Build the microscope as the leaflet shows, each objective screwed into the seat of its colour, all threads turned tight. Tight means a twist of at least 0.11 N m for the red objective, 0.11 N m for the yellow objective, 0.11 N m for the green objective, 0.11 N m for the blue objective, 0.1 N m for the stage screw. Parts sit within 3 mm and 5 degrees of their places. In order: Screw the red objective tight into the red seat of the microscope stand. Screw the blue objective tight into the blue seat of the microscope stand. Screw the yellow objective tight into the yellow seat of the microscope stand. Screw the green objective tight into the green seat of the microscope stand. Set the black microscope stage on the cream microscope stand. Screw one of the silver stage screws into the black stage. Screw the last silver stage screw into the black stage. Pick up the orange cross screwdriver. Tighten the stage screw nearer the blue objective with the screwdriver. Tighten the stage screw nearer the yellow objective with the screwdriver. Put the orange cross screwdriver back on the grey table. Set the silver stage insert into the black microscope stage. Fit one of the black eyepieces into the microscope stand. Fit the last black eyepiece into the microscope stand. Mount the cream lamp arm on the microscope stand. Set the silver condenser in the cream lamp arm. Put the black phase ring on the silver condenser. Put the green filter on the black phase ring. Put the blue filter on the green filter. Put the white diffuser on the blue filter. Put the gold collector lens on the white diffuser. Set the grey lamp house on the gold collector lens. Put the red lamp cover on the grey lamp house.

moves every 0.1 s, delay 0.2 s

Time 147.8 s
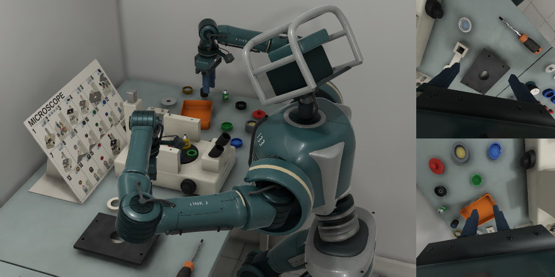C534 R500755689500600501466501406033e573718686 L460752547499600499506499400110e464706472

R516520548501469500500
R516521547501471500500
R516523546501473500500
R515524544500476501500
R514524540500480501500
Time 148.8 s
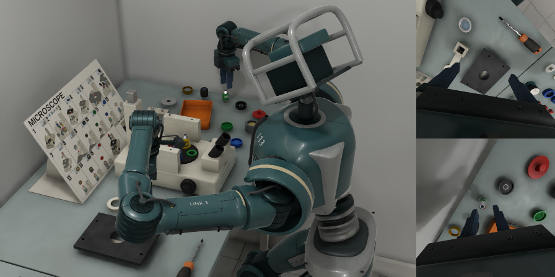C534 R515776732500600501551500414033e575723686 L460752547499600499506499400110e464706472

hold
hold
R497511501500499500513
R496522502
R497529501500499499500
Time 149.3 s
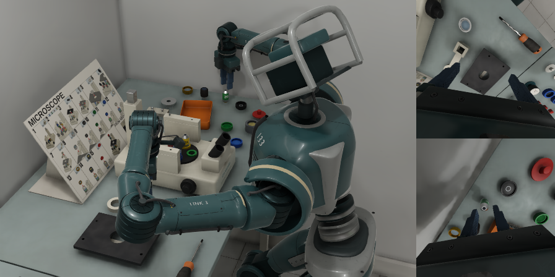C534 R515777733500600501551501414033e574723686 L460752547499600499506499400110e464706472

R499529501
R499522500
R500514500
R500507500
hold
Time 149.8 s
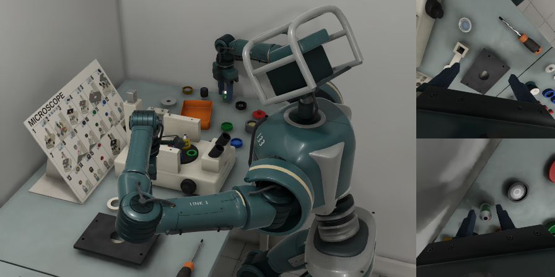C534 R514789733501600501553500415046e572726686 L460752547499600499506499400110e464706472

hold
hold
R500500500500500500460
R500500500500500500460
R500500500500500500460
R500500500500500500465
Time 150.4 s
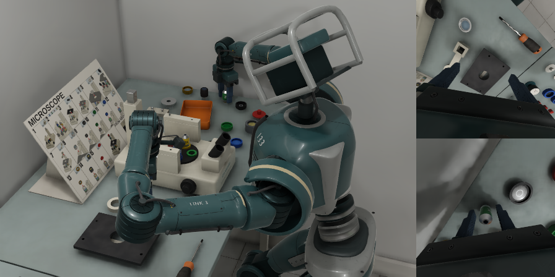C534 R514791733501600501553500415044e571727686 L460752547499600499506499400110e464706472

hold
hold
hold
hold
R499487497500497500500
R498474493500493500500
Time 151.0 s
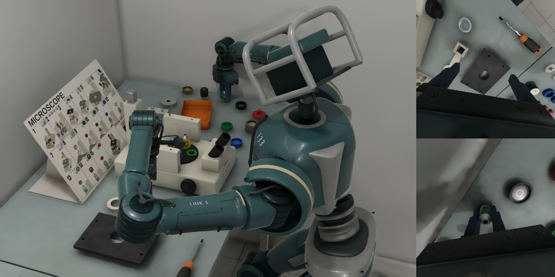C534 R514791733501600501553500415023e571727686 L460752547499600499506499400110e464706472

R496465482500485500500
R493464469500476500500
R490466460500469500500
R489470456500465500500e510491501
R488473453500461500500e506492500
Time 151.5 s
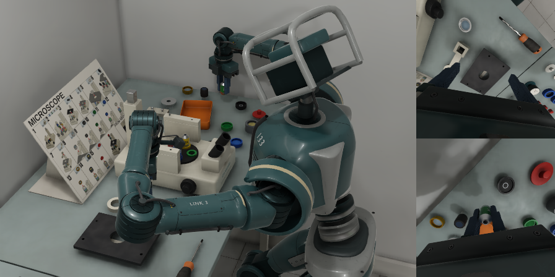C534 R512777724500600502574501432023e576724686 L460752547499600499506499400110e464706472

R488475451499458499500e502495500
R488478451499457499500e497497499
R487480450499455499500e493496499
R487481451500455500500
R487482450499455500500
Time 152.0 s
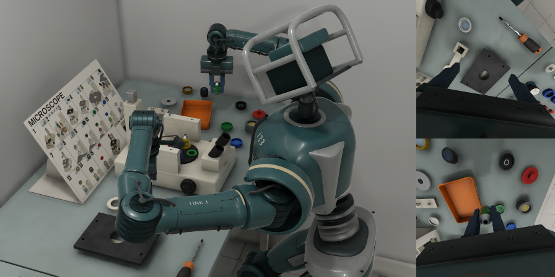C534 R506763699500600502600500500023e579720686 L460752547499600499506499400110e464706472

R487484449499456499500
R487486448499458499500
R486487448500460500500
R486488447500462500500
R486491446499466500500e468494496
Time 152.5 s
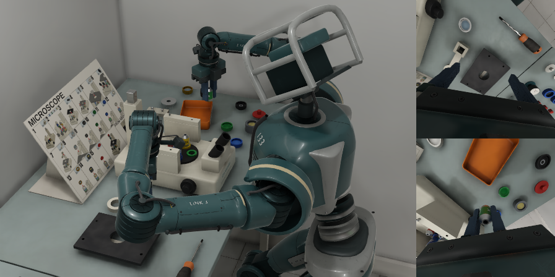C534 R499755672501600501569499572023e571719686 L460752547499600499506499400110e464706472

R487494446499472500500e466494494
R487497446499480500500e464494492
R486500446500489500500
R486507447500496500500
R487514449
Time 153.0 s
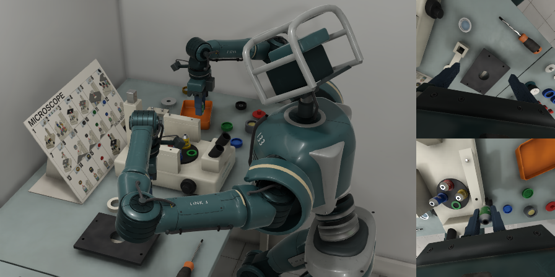C534 R492751643500600501525499597023e554716683 L460752547499600499506499400110e464706472

R489523459499500500500
R492529470
R495529482
R498523492
R499512498
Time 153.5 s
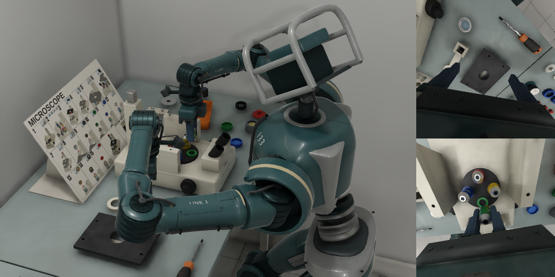C534 R486762621500600501523499597023e536719677 L460752547499600499506499400110e464705472

R500505500
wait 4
R500499500
hold
hold
hold
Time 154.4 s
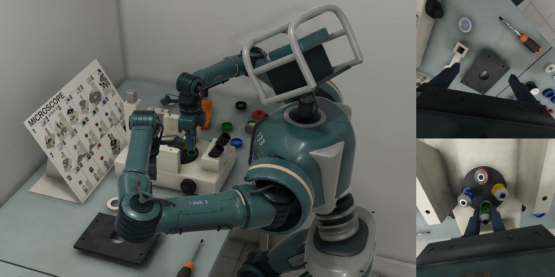C534 R486767620500600501523499597023e535722676 L460752547499600499506499400110e464705472

R500503500
R500507501
R501508501
R501507500
R500506500
R500505500
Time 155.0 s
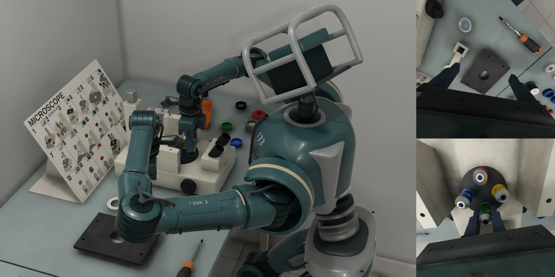C534 R486769621500600501523499597023e535723676 L460752547499600499506499400110e464705472

R500503500
hold
hold
R500500500500523500500e501497501
R500500500500545500500
R500500500500554500500
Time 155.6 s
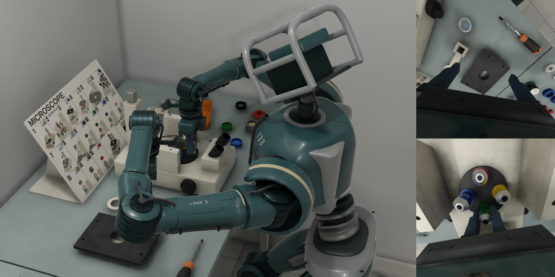C534 R486771620500600501523499597023e536724676 L460752547499600499506499400110e464705472

R500500500500555500500
R500500500500555500500
R500500500500555500500
R500500500500555500500e501497501
R501500501500556500500
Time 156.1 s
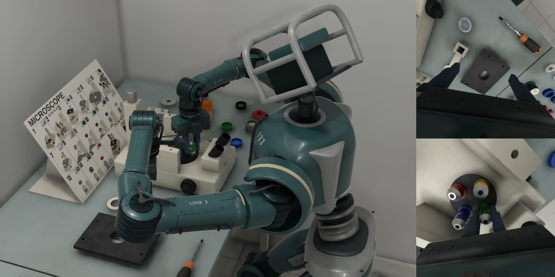C534 R486771620500600501591500541023e535724676 L460752547499600499506499400110e464705472

R501500501500556500500
R501500501500556500500
R501500500500555500500
R501500500500556500500
R501500500500555500500e500499500
